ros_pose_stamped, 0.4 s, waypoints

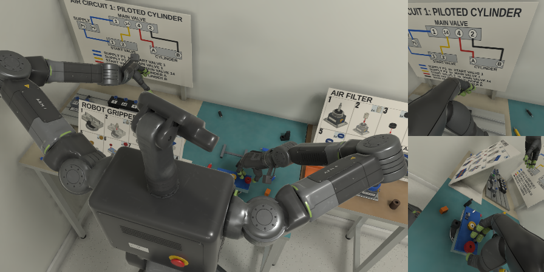R 345 -150 96, 0 0 -100, 23 97 0, 30, tips 15 24 125, 24 69 125, 6 69 125, -10 41 66, -22 39 59. L 532 303 270, 29 -51 -81, -86 -50 0, 96, tips 15 12 123, 21 -106 124, 4 -106 125, -13 -107 122, -28 -104 102. Base. Camera -355 -198 1159, 61 19 -77, 30 -95 0
right_pose: {position: {x: 0.3450, y: -0.1498, z: 0.0958}, orientation: {x: 0.114, y: 0.994, z: -0.001, w: 0.002}}
right_gripper: {position: 0.0295}
right_thumb: {thumb_x: 0.0148, thumb_y: 0.0242, thumb_z: 0.1247}
right_index: {index_x: 0.0239, index_y: 0.0688, index_z: 0.1254}
right_middle: {middle_x: 0.0060, middle_y: 0.0687, middle_z: 0.1253}
right_ring: {ring_x: -0.0100, ring_y: 0.0407, ring_z: 0.0655}
right_little: {little_x: -0.0217, little_y: 0.0394, little_z: 0.0594}
left_pose: {position: {x: 0.5319, y: 0.3031, z: 0.2703}, orientation: {x: 0.825, y: -0.475, z: 0.266, w: 0.154}}
left_gripper: {position: 0.0960}
left_thumb: {thumb_x: 0.0150, thumb_y: 0.0120, thumb_z: 0.1231}
left_index: {index_x: 0.0211, index_y: -0.1057, index_z: 0.1242}
left_middle: {middle_x: 0.0040, middle_y: -0.1062, middle_z: 0.1253}
left_ring: {ring_x: -0.0125, ring_y: -0.1069, ring_z: 0.1215}
left_little: {little_x: -0.0281, little_y: -0.1044, little_z: 0.1022}
base: {forward: 0.0000, left: 0.0000, turn_left: 0.000}

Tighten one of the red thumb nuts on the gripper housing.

right_pose: {position: {x: 0.3441, y: -0.1502, z: 0.0958}, orientation: {x: -0.050, y: 0.999, z: -0.002, w: -0.001}}
right_gripper: {position: 0.0300}
right_thumb: {thumb_x: 0.0142, thumb_y: 0.0241, thumb_z: 0.1247}
right_index: {index_x: 0.0239, index_y: 0.0684, index_z: 0.1254}
right_middle: {middle_x: 0.0060, middle_y: 0.0678, middle_z: 0.1253}
right_little: {little_x: -0.0215, little_y: 0.0394, little_z: 0.0595}
left_pose: {position: {x: 0.5316, y: 0.3021, z: 0.2707}, orientation: {x: 0.825, y: -0.475, z: 0.267, w: 0.155}}
base: {forward: 0.0000, left: -0.0001, turn_left: 0.000}
